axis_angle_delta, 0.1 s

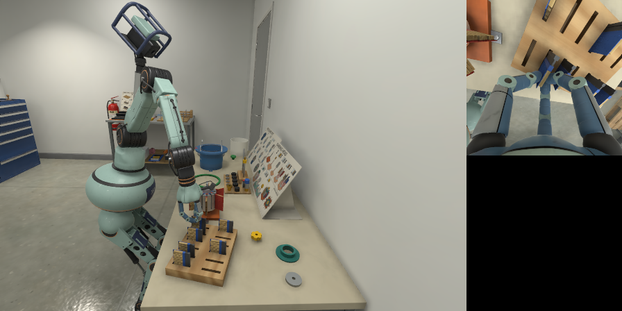R 324 -398 95, 16 -4 -99, -26 -97 0, 3, tips 0 -13 145, 6 5 143, -5 5 144. Base. Camera 407 -1137 612, 7 94 -33, 100 -6 5

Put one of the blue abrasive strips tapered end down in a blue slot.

position: -0.1 2.3 4.6; rotation: 0.00 0.00 -1.00 4.0; gripper: 0.6; thumb: 0.0 1.7 -1.0; index: -1.7 -1.1 -1.3; middle: 1.8 -1.3 -1.4
base: 0.0 0.0 0.0
